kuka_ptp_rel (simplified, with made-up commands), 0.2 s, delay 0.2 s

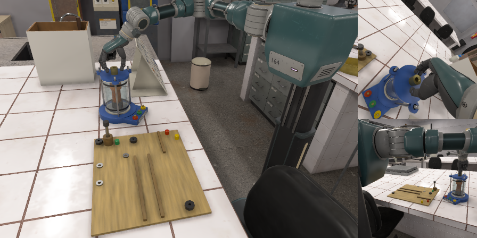R joints 89 89 -95 99 68 -51 33, 513 -489 224, 1 -2 -100, 97 -25 2, 43, tips 15 18 124, 24 76 126, 7 76 126, -10 40 64, -21 39 58. Torso joints 815. Base. Camera 785 510 644, -43 -72 -55, -87 49 4

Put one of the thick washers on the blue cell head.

PTP_REL {A1 0.38, A2 0.01, A3 0.54, A4 0.11, A5 0.34, A6 -0.88, A7 -0.31}
